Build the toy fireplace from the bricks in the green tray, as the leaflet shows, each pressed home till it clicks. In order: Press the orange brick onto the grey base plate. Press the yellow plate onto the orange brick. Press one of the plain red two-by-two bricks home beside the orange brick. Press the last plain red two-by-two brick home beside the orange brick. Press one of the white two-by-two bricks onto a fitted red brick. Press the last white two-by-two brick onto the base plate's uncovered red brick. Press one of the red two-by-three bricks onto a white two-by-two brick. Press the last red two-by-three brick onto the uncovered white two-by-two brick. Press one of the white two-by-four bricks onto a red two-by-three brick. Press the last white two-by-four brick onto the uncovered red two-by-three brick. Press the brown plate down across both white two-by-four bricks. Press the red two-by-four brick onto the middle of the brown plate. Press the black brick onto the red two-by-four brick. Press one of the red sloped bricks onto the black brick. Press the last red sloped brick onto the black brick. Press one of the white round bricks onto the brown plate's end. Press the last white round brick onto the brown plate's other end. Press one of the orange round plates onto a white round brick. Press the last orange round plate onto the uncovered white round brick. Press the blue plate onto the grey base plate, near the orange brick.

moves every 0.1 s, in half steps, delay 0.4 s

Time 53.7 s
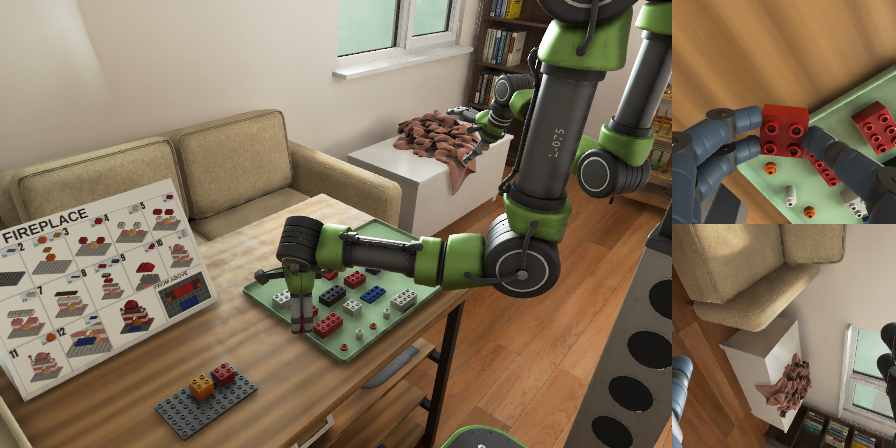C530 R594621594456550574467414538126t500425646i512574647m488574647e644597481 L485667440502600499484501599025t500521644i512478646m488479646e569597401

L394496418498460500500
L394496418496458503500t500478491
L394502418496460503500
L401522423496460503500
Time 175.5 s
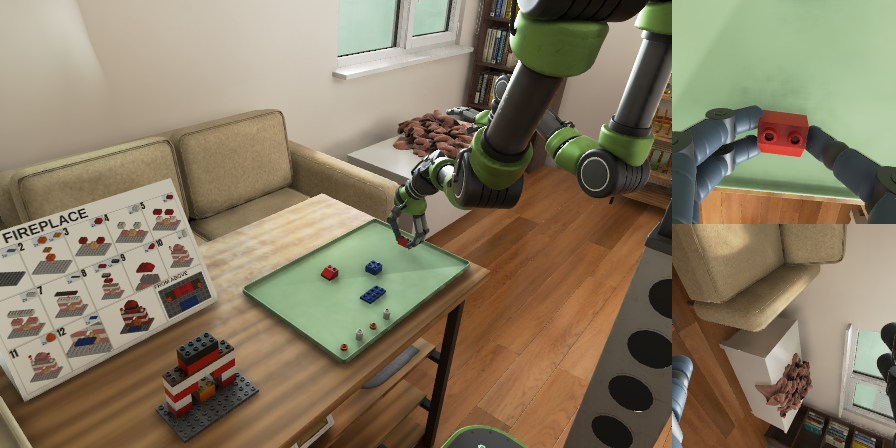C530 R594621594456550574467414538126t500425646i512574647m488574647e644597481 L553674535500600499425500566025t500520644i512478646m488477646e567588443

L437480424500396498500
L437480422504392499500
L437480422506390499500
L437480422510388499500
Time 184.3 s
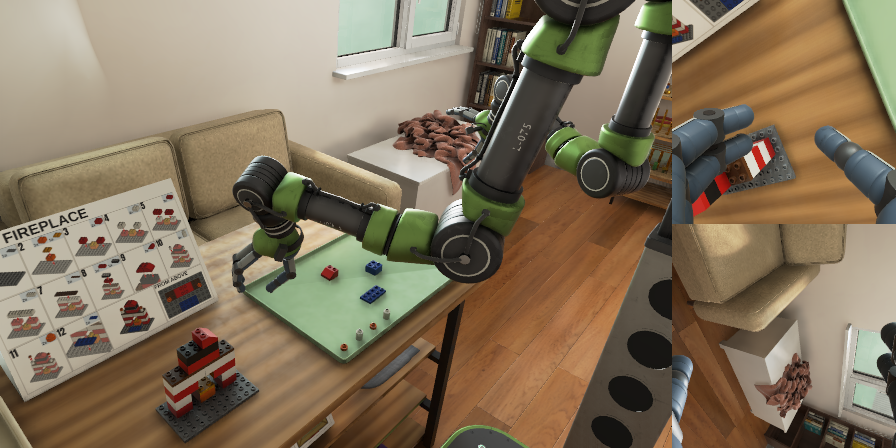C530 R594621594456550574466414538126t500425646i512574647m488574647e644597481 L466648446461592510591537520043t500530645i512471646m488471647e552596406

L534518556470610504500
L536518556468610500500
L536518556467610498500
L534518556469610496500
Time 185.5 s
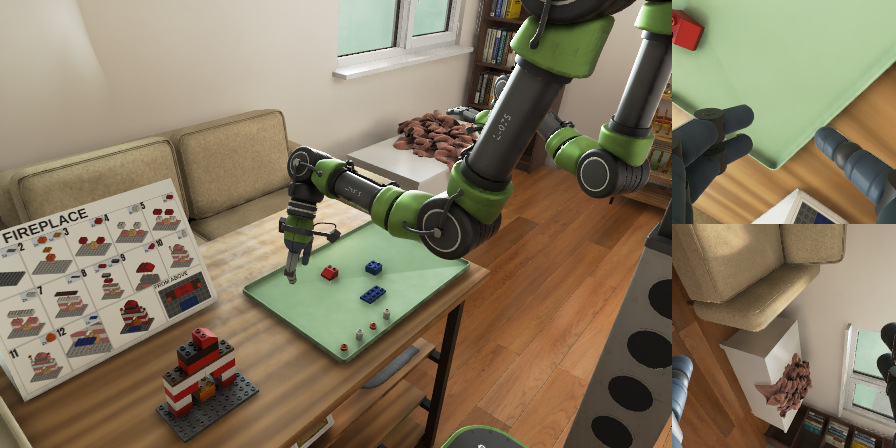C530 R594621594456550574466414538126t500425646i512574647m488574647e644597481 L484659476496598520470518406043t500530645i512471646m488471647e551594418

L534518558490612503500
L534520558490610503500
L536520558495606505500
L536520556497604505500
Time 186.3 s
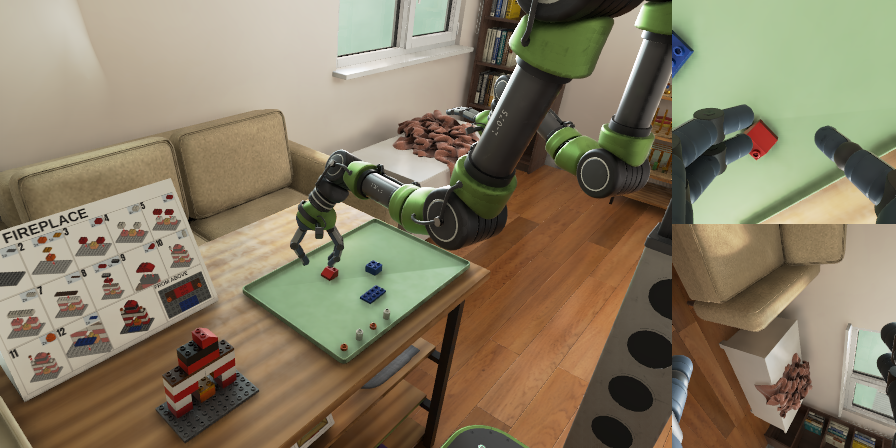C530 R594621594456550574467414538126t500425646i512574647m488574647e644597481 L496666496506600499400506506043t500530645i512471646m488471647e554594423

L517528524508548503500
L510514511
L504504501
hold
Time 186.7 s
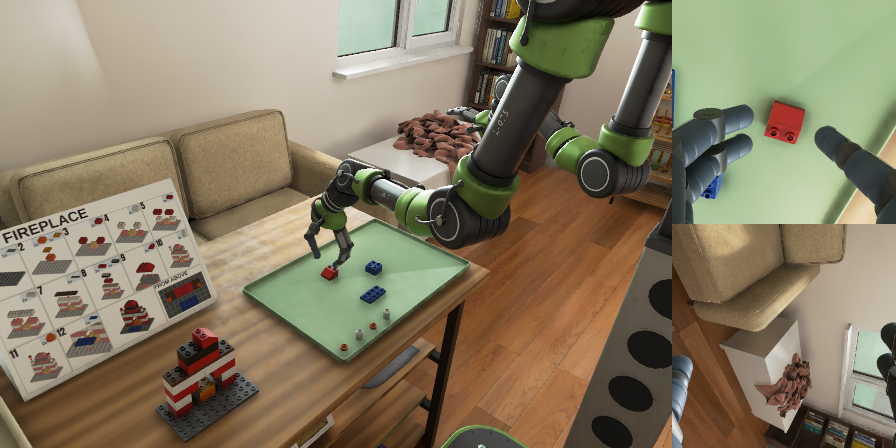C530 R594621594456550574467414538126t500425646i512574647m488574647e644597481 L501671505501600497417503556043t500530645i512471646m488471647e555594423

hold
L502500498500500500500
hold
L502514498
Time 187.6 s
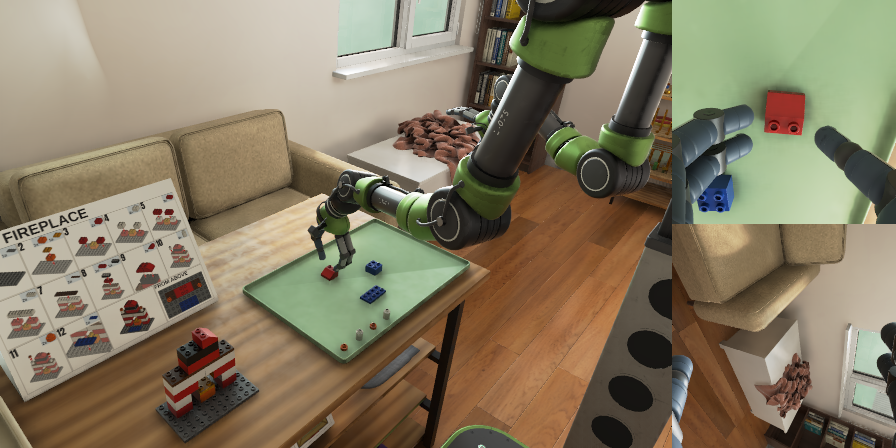C530 R594621594456550574467414538126t500425646i512574647m488574647e644597481 L503675508500600500427500568043t500530645i512471646m488471647e555594423

hold
Lt500499500m500502500
L502494498t500488496i500509497m500510497
L502486498t500478490i500516494m500517494
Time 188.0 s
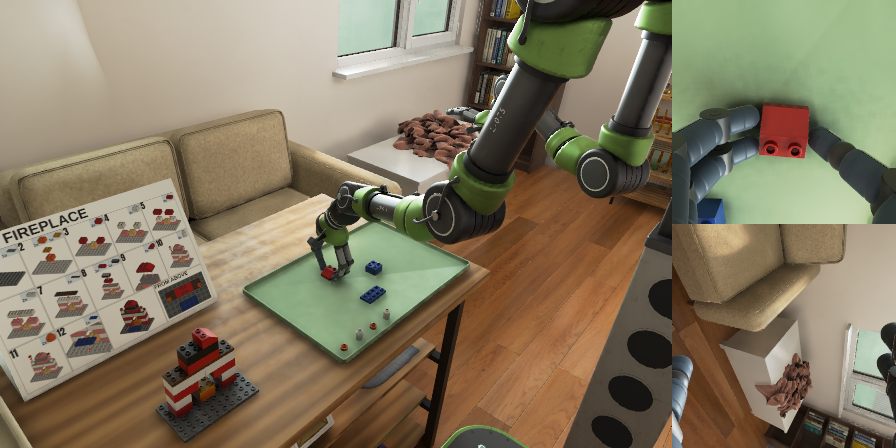C530 R594621594456550574466414538126t500425646i512574647m488574647e644597481 L503682508500600499427501568030t500523644i512476646m488477646e554593426

L500470500t500477490i500518494m500518494
L500454500t500477490i500519494m500520493
L502454498
L502468498t500478491i500520493
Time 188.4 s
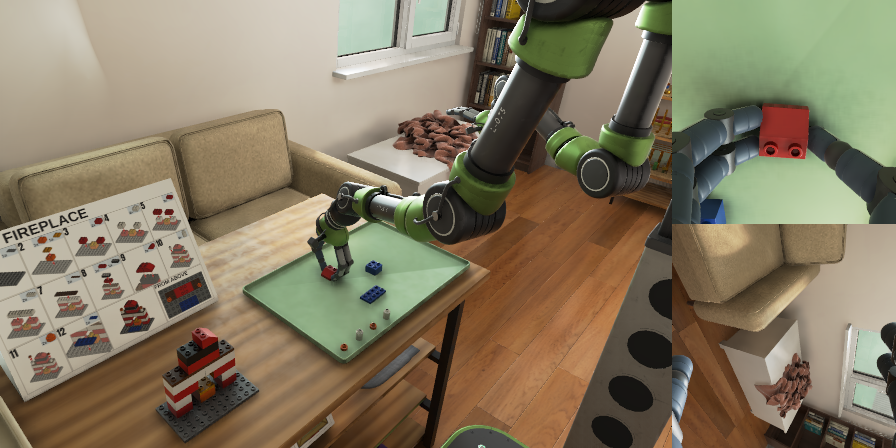C530 R594621594456550574467414538126t500425646i512574647m488574647e644597481 L503682507500600499427500568027t500522644i512478646m488478646e554593426

hold
hold
hold
hold
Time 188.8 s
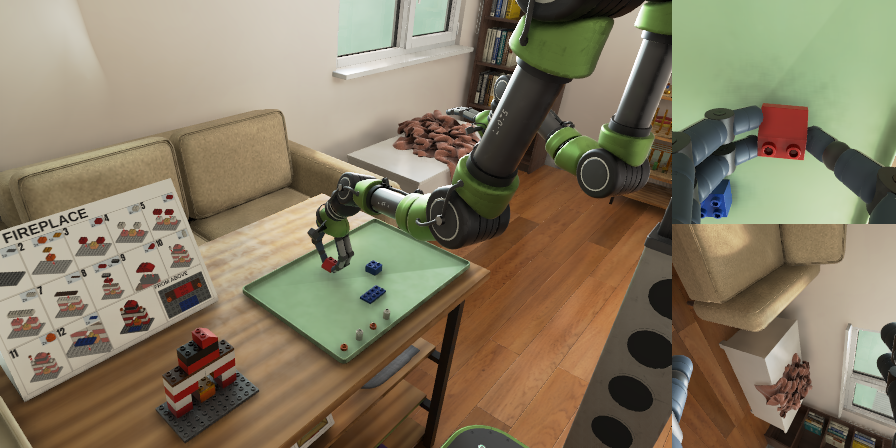C530 R594621594456550574467414538126t500425646i512574647m488574647e644597481 L503675507500600500427500568025t500521643i512478646m488478646e555594423

hold
L500498498
L497498496
hold
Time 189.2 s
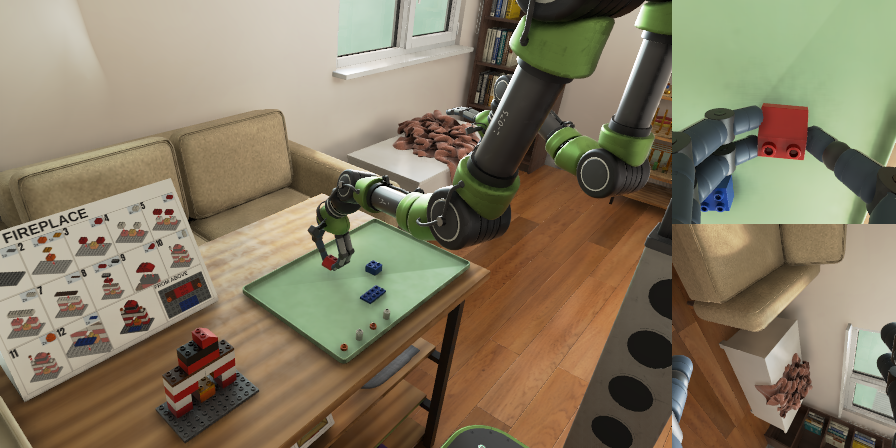C530 R594621594456550574466414538126t500425646i512574647m488574647e644597481 L503675508500600499427501568025t500521643i512478646m488478646e555594423

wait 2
L492474487496474499500
L482452474493446495500
L475442461491422495500
L469452448491410495500
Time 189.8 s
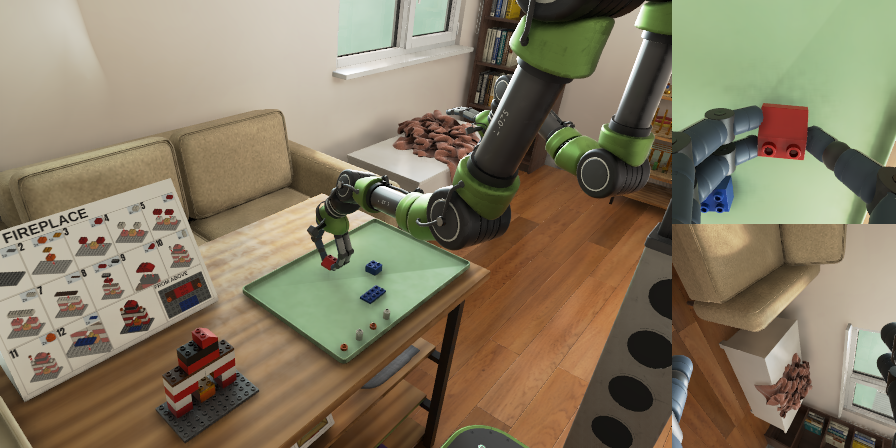C530 R594621594456550574467414538126t500425646i512574647m488574647e644597481 L502675507500600499427500568025t500521643i512478646m488478646e555594423

L466462440494400497500
L463470436496394499500
L461474437500390502500
L461478437503388504500
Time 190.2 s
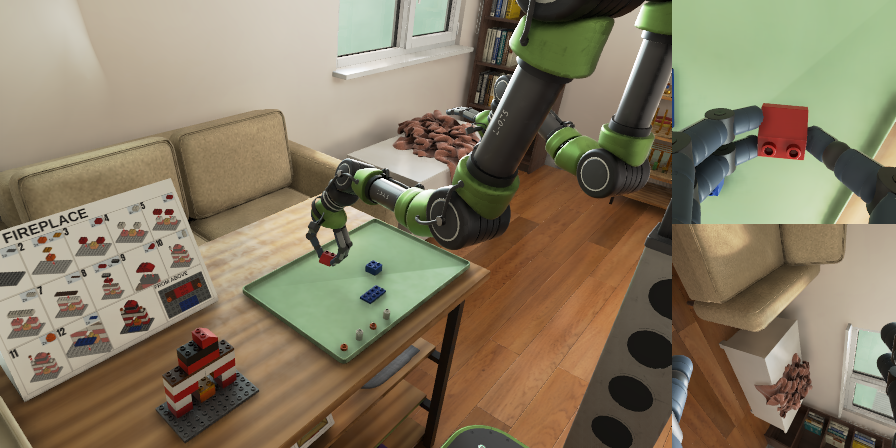C530 R594621594456550574467414538126t500425646i512574647m488574647e644597481 L500669504503600497413504548025t500521643i512478646m488478646e555594423

L463480434505386503500
L463482434507386505500
L463482432511386505500
L463482432513386506500
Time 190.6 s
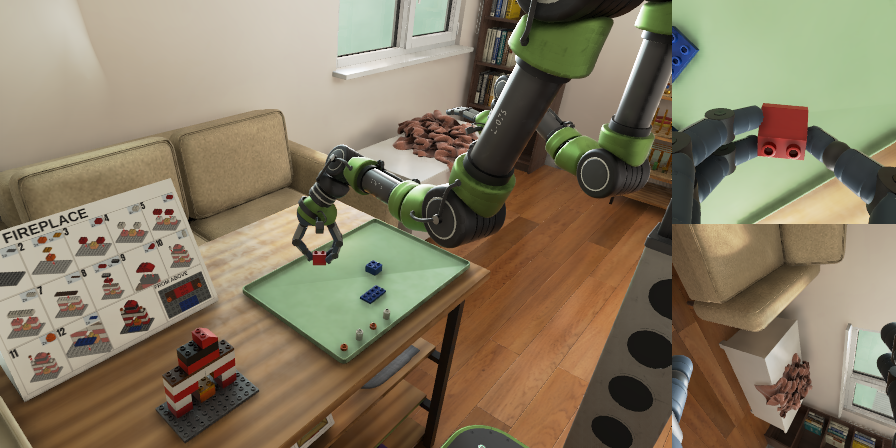C530 R594621594456550574467414538126t500425646i512574647m488574647e644597481 L494663494507600498401506490025t500521643i512478646m488478646e553594424

L465482432517386506500
L467482432521388507500
L465482434525390507500
L465482434529392508500
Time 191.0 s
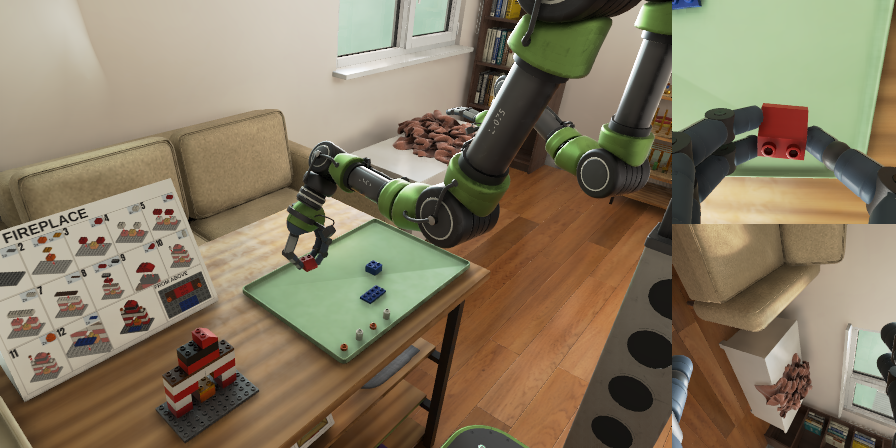C530 R594621594456550574467414538126t500425646i512574647m488574647e644597481 L488660483503600507428506431025t500521643i512478646m488478646e551593423

L463482434531392508500
L465482434536392509500
L465482436535392507500
L467482436535392505500
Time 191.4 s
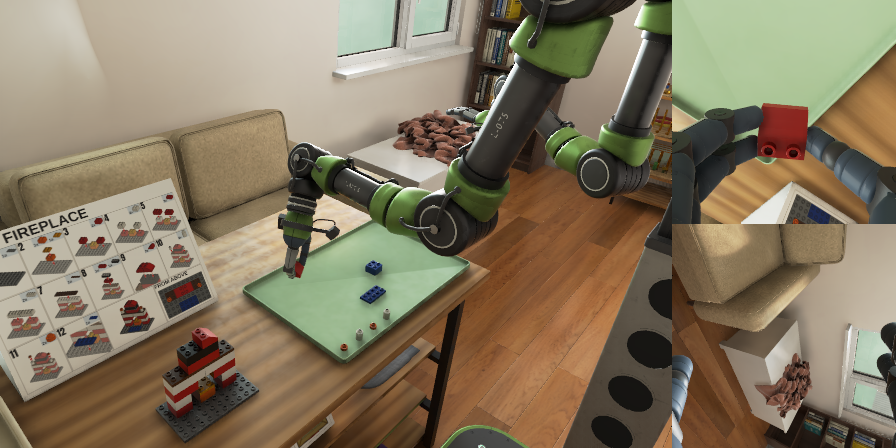C530 R594621594456550574467414538126t500425646i512574647m488574647e644597481 L481657472491598517487516402025t500521643i512478646m488478646e550594419

L465482438532392500500
L465480438532390496500
L465480438529390490500
L463480438526390486500
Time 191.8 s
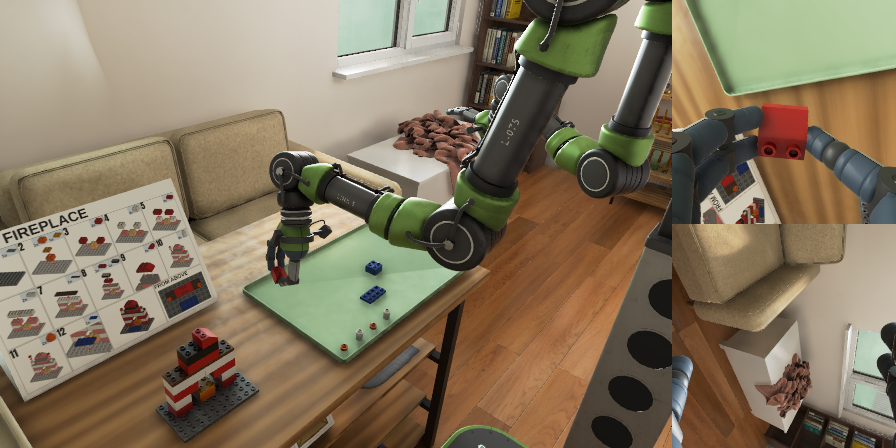C530 R594621594456550574466414538126t500425646i512574647m488574647e644597481 L474654462472593525545536418025t500521643i512478646m488478646e552596412

L462480441522390481500
L462480441519392475500
L463480438518392469500
L463480438516392468500
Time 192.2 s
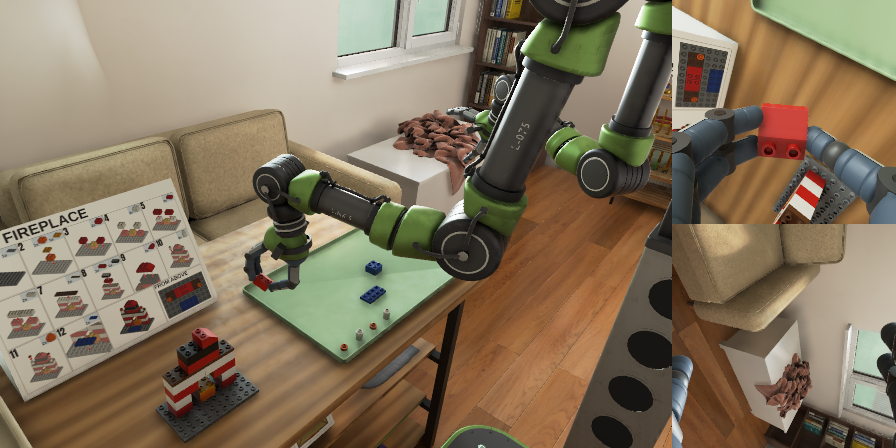C530 R594621594456550574467414538126t500425646i512574647m488574647e644597481 L468651451458589519584546470025t500521643i512478646m488478646e554596408

L461480437514392468500
L461480437512392468500
L461480437512392470500
L463480436511392474500
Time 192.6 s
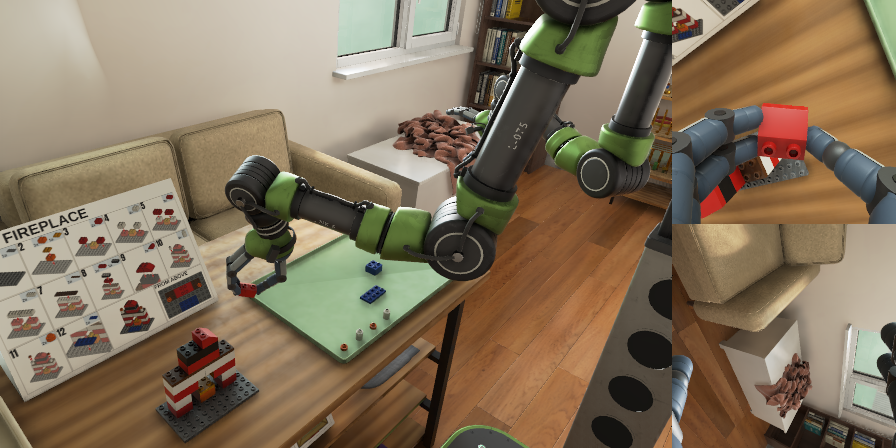C530 R594621594456550574466414538126t500425646i512574647m488574647e644597481 L461648441463593503588533533025t500521643i512478646m488478646e549595407

L463480436509394479500
L461480437508396483500
L461482437507398489500
L461486437505402493500
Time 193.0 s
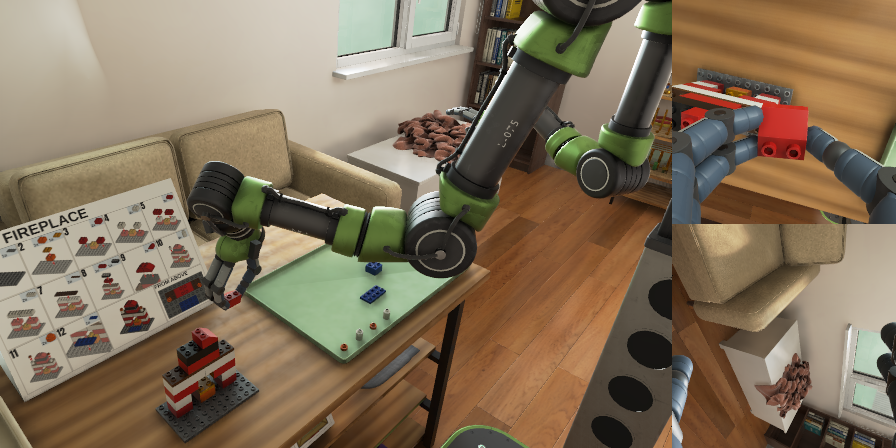C530 R594621594456550574466414538126t500425646i512574647m488574647e644597481 L455645430483598494554515583025t500521643i512478646m488478646e540593405

L461494439504406499500t500479492m500521492
L464504440502412502500
L471524449501418504500
L481538464499428504500
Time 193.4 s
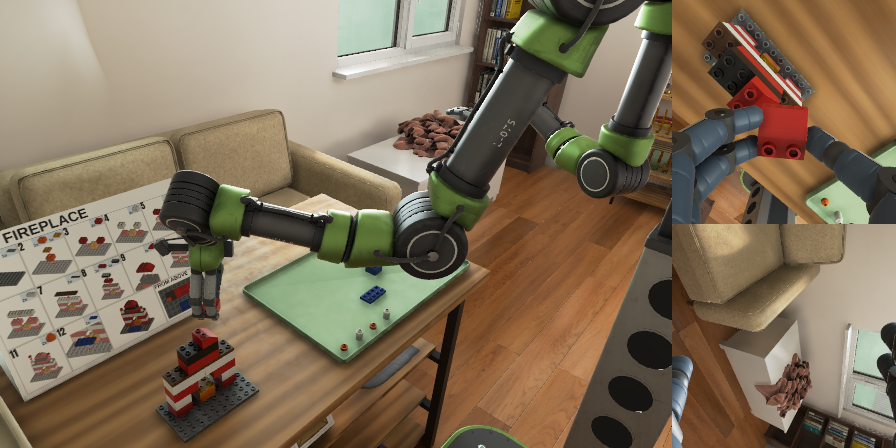C530 R594621594456550574466414538126t500425646i512574647m488574647e644597481 L448642419500600493496507600025t500521643i512478646m488478646e535592402

L493534479499452504500
hold
hold
hold
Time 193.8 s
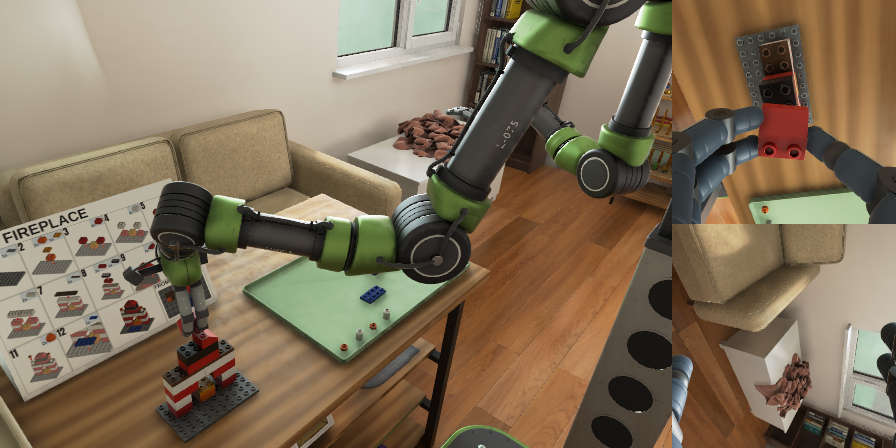C530 R594621594456550574466414538126t500425646i512574647m488574647e644597481 L442642409503600496445505583025t500521644i512478646m488479646e536592400

hold
hold
hold
L502498500500498500500
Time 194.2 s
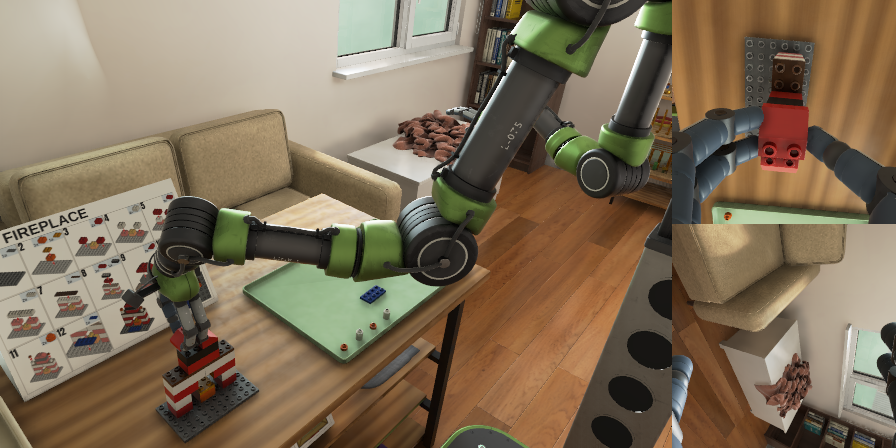C530 R594621594456550574466414538126t500425646i512574647m488574647e644597481 L440647406503600497429504570025t500521644i512478646m488479646e538593400

hold
hold
hold
L509510505
L513520508
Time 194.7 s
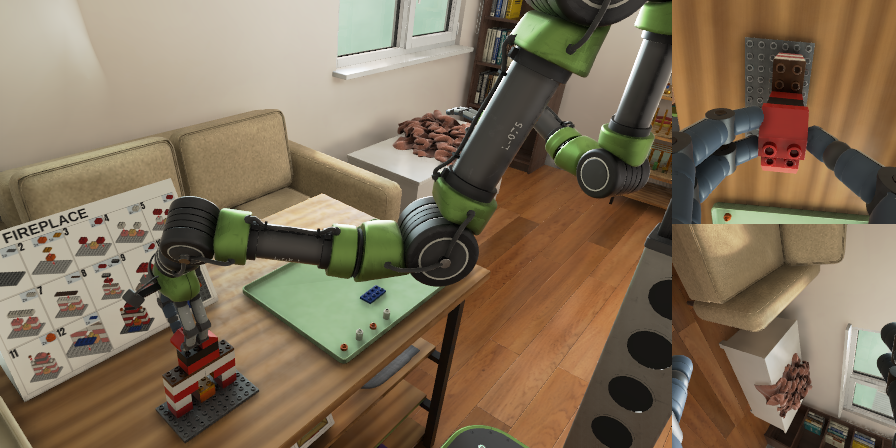C530 R594621594456550574466414538126t500425646i512574647m488574647e644597481 L441647406503600496428504570025t500521644i512478646m488479646e538593400

L513520508
L509512505
L504506501
L502506500
L502504500
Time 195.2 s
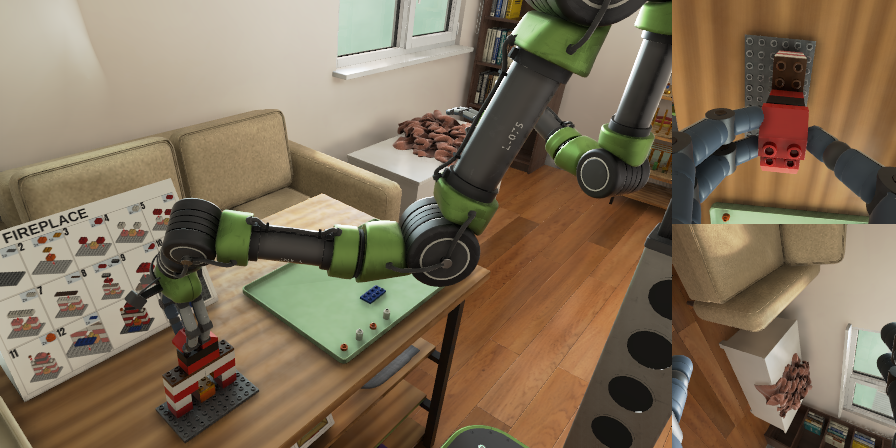C530 R594621594456550574466414538126t500425646i512574647m488574647e644597481 L441648407503600496428504569025t500521644i512478646m488479646e539593400

L502504500
L502506500
L504510499
L504512499
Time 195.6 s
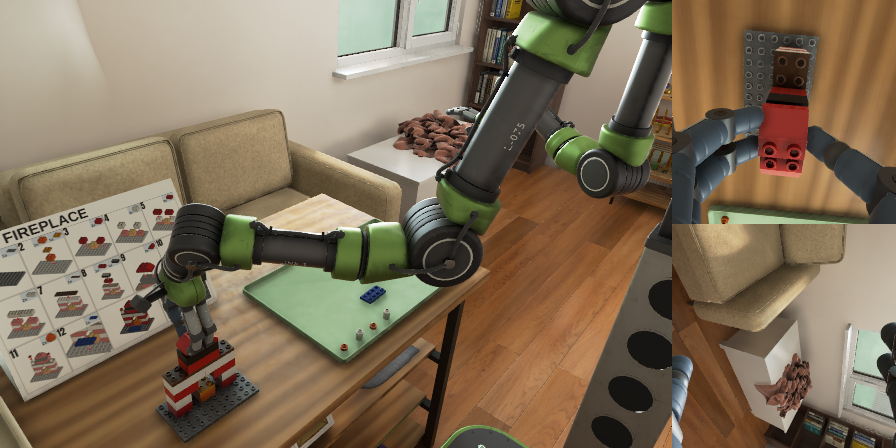C530 R594621594456550574466414538126t500425646i512574647m488574647e644597481 L442650408503600496428504569025t500521644i512478646m488479646e540593400

L504516499
L504520499
L504522499
hold
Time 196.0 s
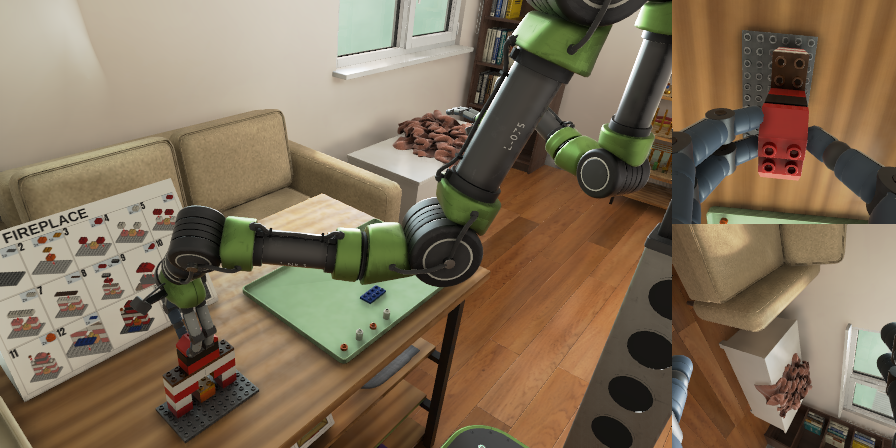C530 R594621594456550574466414538126t500425646i512574647m488574647e644597481 L442651408502600497428504569025t500521644i512478646m488479646e540593400

hold
hold
L504508499t500489497i500510497m500511497
L504500499t500501500i500501500m500501500
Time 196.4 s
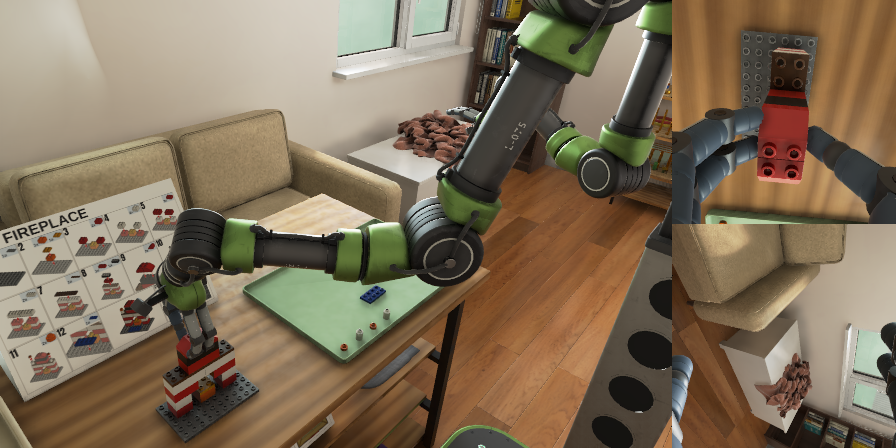C530 R594621594456550574467414538126t500425646i512574647m488574647e644597481 L442652408502600497428504569025t500521644i512478646m488479646e540593400

Lt500501500i500499500m500499500
L504498499t500502500i500498500m500498500
L504486499t500503500i500497500m500497500
L506468499500502500500t500503500i500497500m500497500
L515444506500504500500
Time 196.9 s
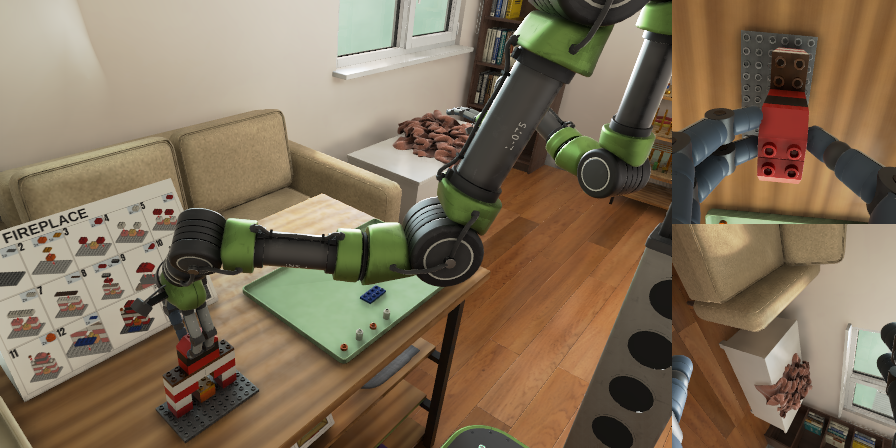C530 R594621594456550574467414538126t500425646i512574647m488574647e644597481 L442652408502600496428504569027t500522644i512478646m488478646e540593400

L528430516500510500500t500503501i500497500m500497500
L559444536500526500500t500503501
L586472555502542500500t500499501i500503500m500503500
L608504568502552498500t500497501
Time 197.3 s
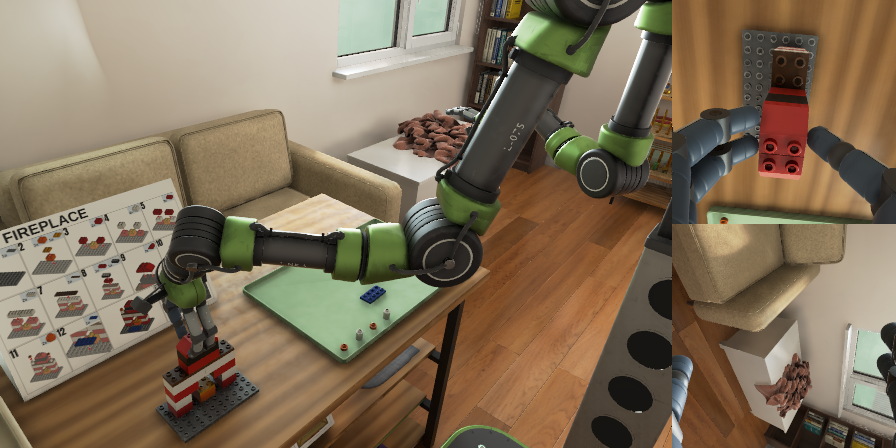C530 R594621594456550574466414538126t500425646i512574647m488574647e644597481 L442650408503600496428504570033t500525644i512475646m488475646e540593400

L613524571502556498500
L615536571502556498500t500496500i500504500m500504500
L615540571502556498500i500501500m500501500
L613540571502556498500t500489496i500508498m500507498
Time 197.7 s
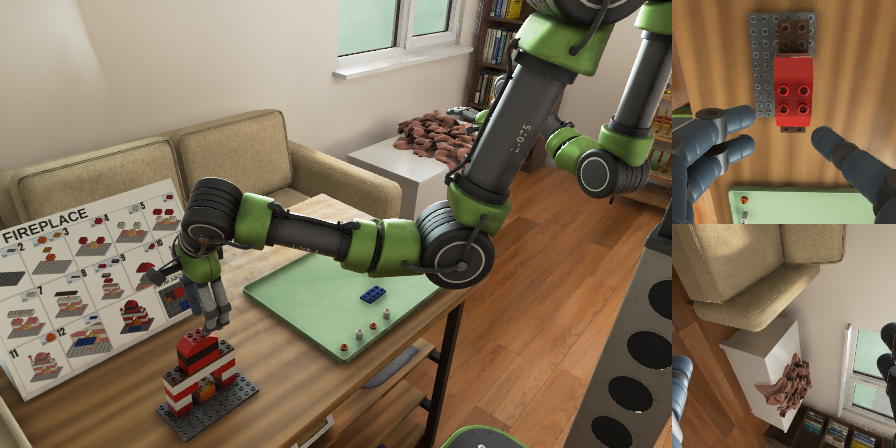C530 R594621594456550574466414538126t500425646i512574647m488574647e644597481 L450641413502600496438504578038t500528645i512473646m488473646e546595401

L613540571504556497500t500498499i500501500m500501500
L613540571504556497500t500492498i500507499m500506499
L614542569504556499500t500504502i500499501m500499501
L614540569504556499500t500498500i500502500m500502500
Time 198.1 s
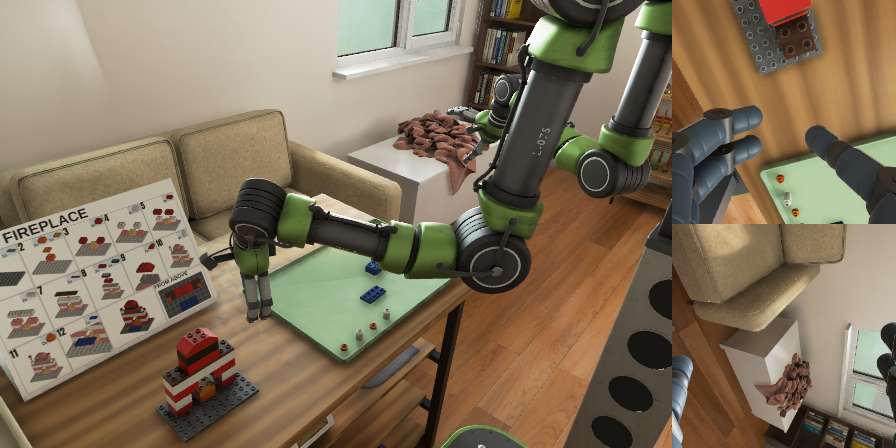C530 R594621594456550574466414538126t500425646i512574647m488574647e644597481 L470646426501600496467504594029t500523645i512477646m488477646e560597402

L613540571504556499500t500505502i500497501m500497501
L613540571504556497500t500504501m500498501
L613542571504556497500
L612542570504558497500
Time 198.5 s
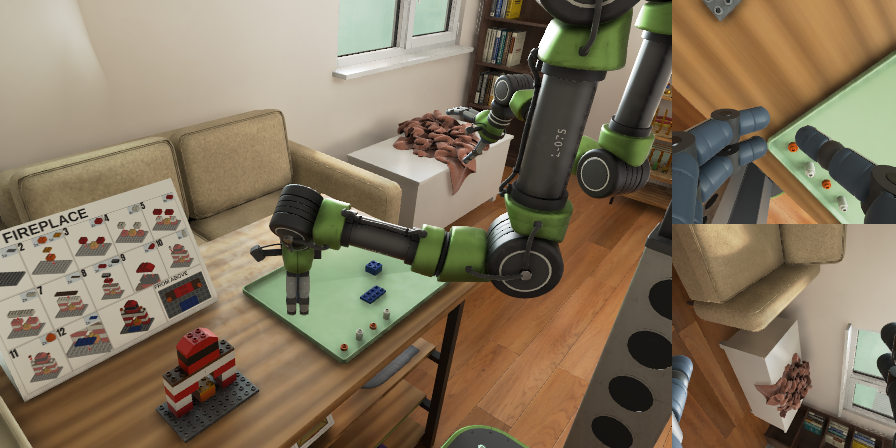C530 R594621594456550574466414538126t500425646i512574647m488574647e644597481 L489653438501600496500504600018t500517644i512482645m488482645e572597400

L612542570504558499500
L612544570504556499500
L608546566504552499500
L586546553504536499500
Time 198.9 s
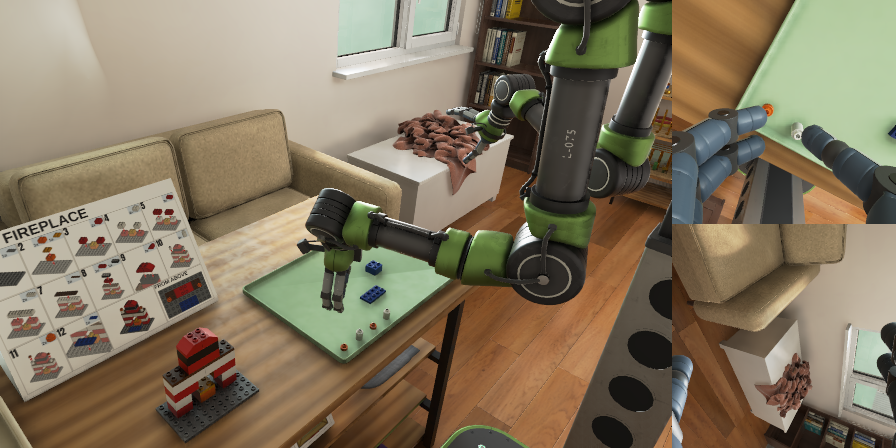C530 R594621594456550574467414538126t500425646i512574647m488574647e644597481 L508660451500600498533502594025t500521645i512480646m488479646e578597395

L560544538
L533530520
hold
L504504501
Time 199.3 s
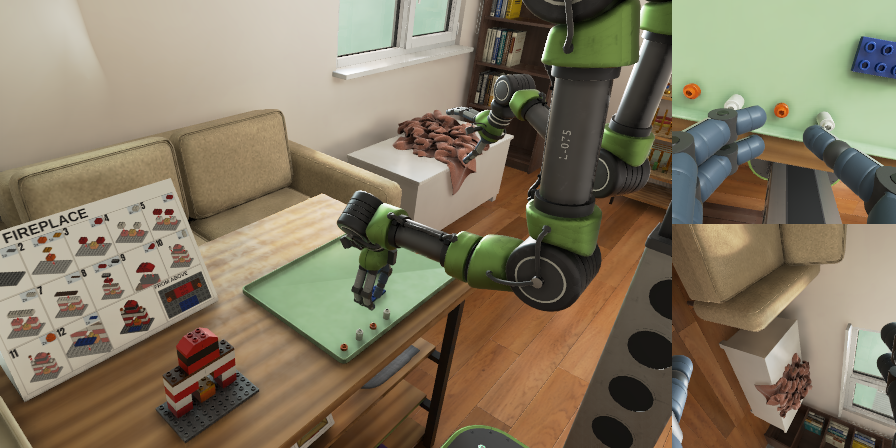C530 R594621594456550574466414538126t500425646i512574647m488574647e644597481 L527668463499600499562502578026t500522645i512479646m488479647e578596391

hold
hold
hold
hold
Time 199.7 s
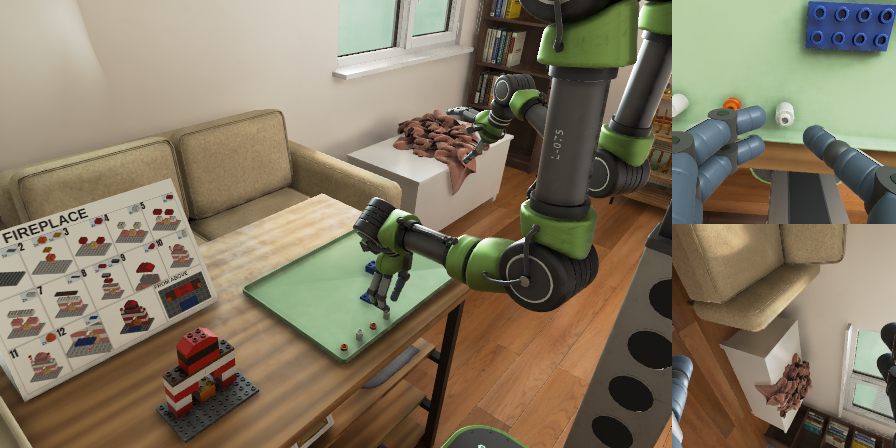C530 R594621594456550574466414538126t500425646i512574647m488574647e644597481 L535674468499600500568501573026t500522645i512479646m488479647e576596390

hold
hold
L500500498
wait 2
L500522498
L500540498t500497500i500503500m500504500
L500544498t500496500i500504500m500505500
L500532500t500496500i500504500m500505500
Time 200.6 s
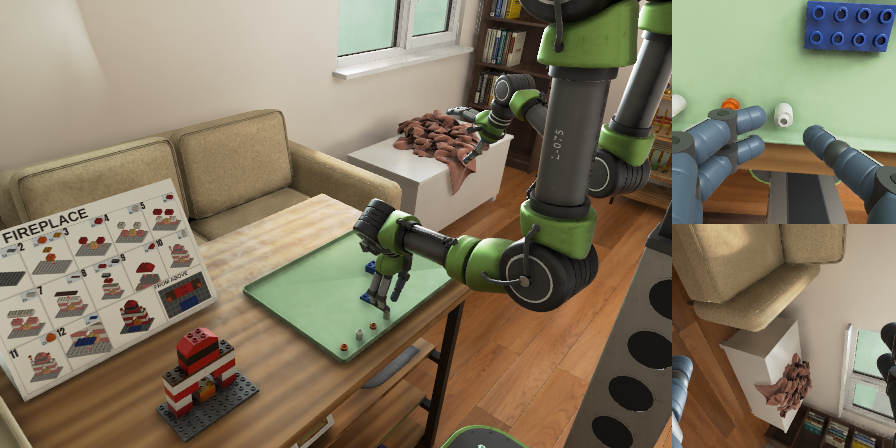C530 R594621594456550574467414538126t500425646i512574647m488574647e644597481 L535674468499600500568500573026t500522645i512479646m488479647e576596390

L500516500500500500500t500496500i500504500m500505500
Lt500496500i500504500m500505500
Lt500496500i500504500m500505500
Lt500496500i500504500m500505500
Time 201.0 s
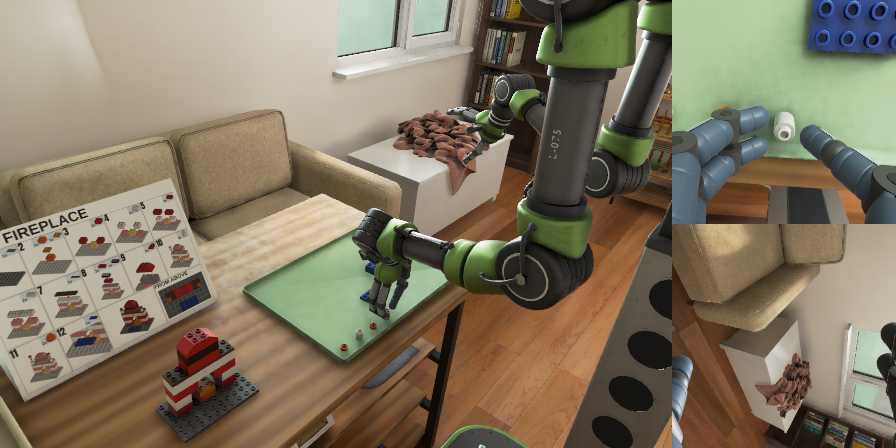C530 R594621594456550574466414538126t500425646i512574647m488574647e644597481 L535680468500600500568500573020t500519645i512482646m488483647e575597392

Lt500496500i500504500m500505500
Lt500501500i500504500m500500499
Li500504500m500500499
L502498498i500505500
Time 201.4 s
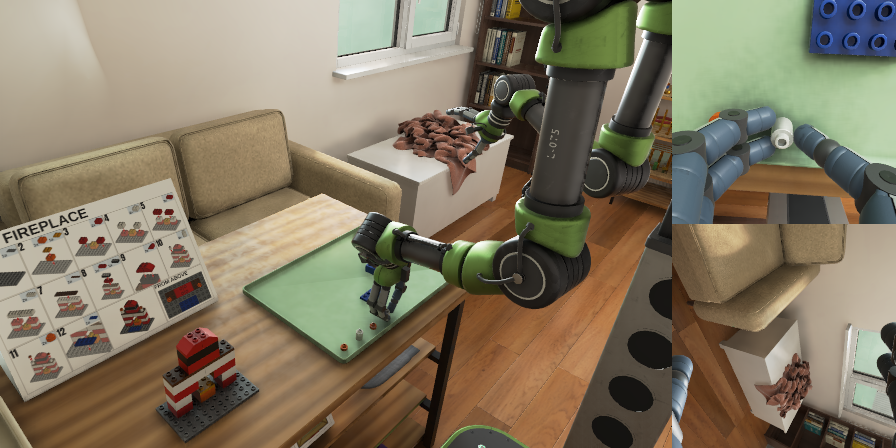C530 R594621594456550574467414538126t500425646i512574647m488574647e644597481 L535681468500600500568500573011t500515645i512486646m488488647e574597392

L502490498i500505500
L502478498t500497499i500501499m500501499
L500462498t500493498i500502499m500504499
L500450498t500494498m500503499
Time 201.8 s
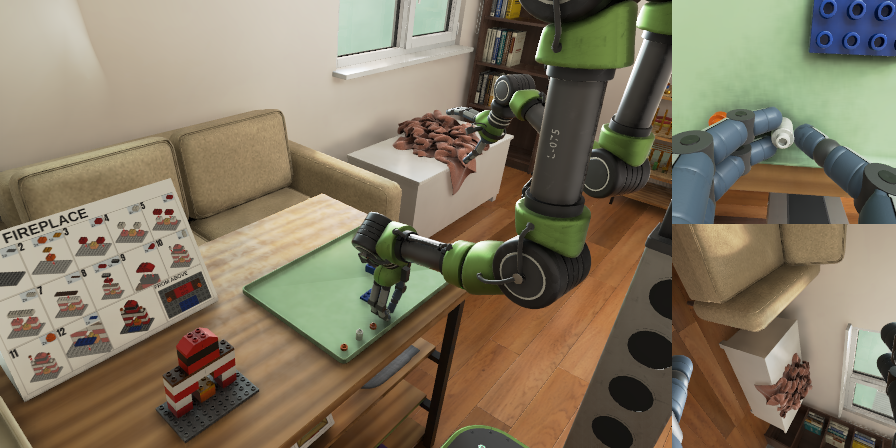C530 R594621594456550574467414538126t500425646i512574647m488574647e644597481 L535681468500600500568500573009t500516646i512490647m488488646e574597392

L500460498i500503498m500503499
Lt500496498i500504498m500505498
Lt500495498i500505498
Li500504498
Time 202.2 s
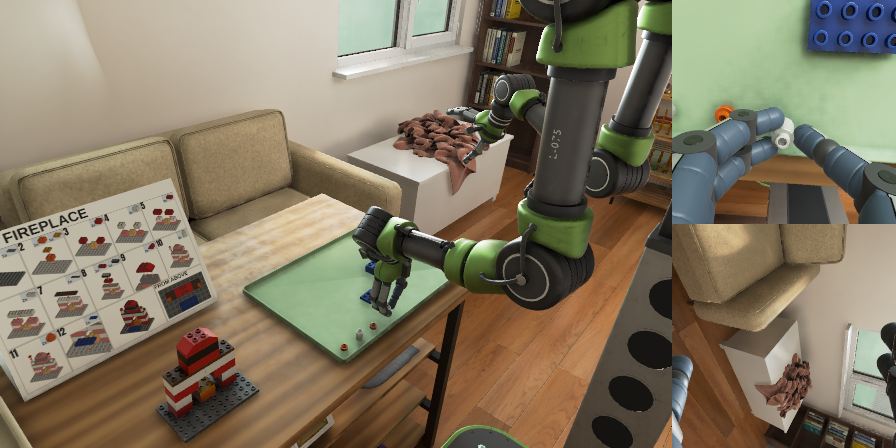C530 R594621594456550574467414538126t500425646i512574647m488574647e644597481 L535677468500600500568500573006t500514645i512491647m488489646e575597391

Lm500505498
hold
L486496490500498500500
L458488473500492500500
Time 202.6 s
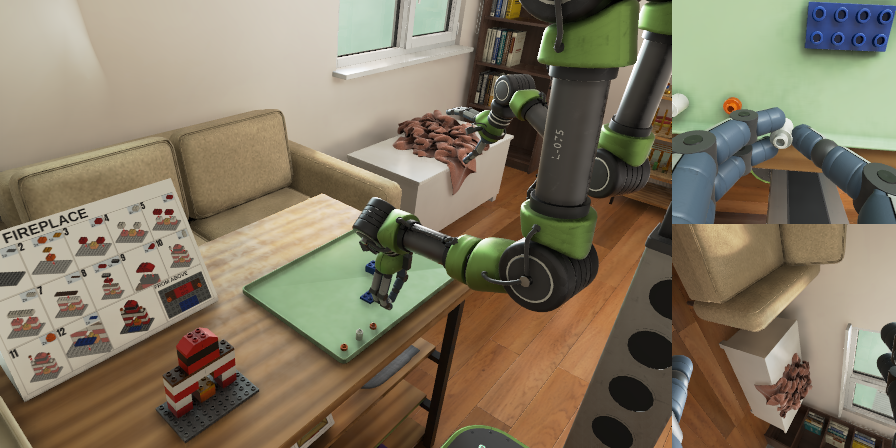C530 R594621594456550574467414538126t500425646i512574647m488574647e644597481 L535673468500600500568500573005t500513645i512492646m488489646e576596390

L427482455500478500500
L405476440498456498500
L394474432498440498500t500494498m500507498
L389472428496430501500t500493498i500503499m500508497
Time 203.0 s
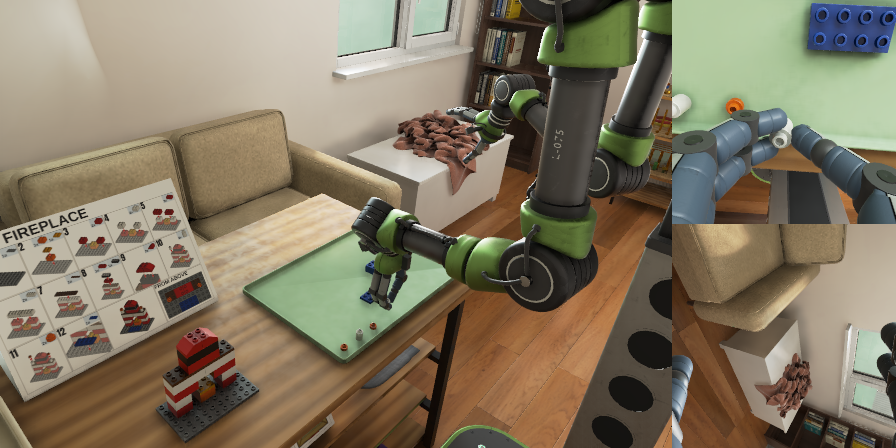C530 R594621594456550574467414538126t500425646i512574647m488574647e644597481 L534673467500600500568500573004t500513644i512493645m488490646e576596390

L387472429496428501500t500493497i500504499m500509497
L385472429496426501500
L385472429496426501500t500493497
L385472429496426501500
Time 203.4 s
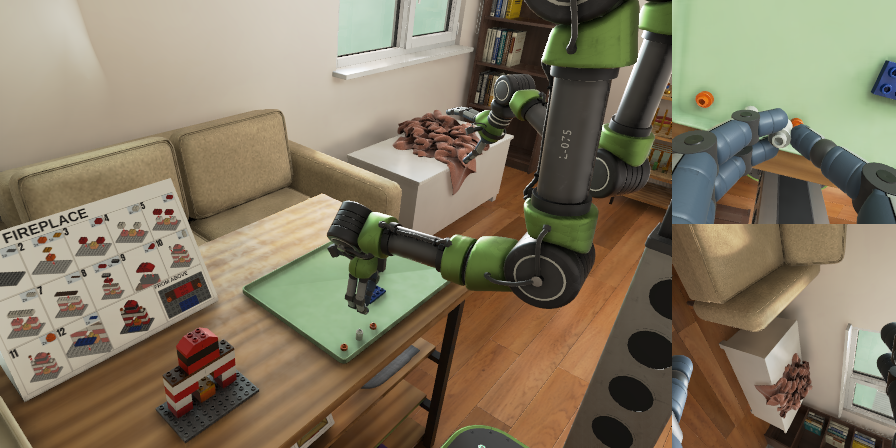C530 R594621594456550574467414538126t500425646i512574647m488574647e644597481 L518669458501600500547500588003t500512644i512494645m488490646e578596393

L385472429494426503500
L385470429494426503500
L385470427494426503500
L385470427494426503500
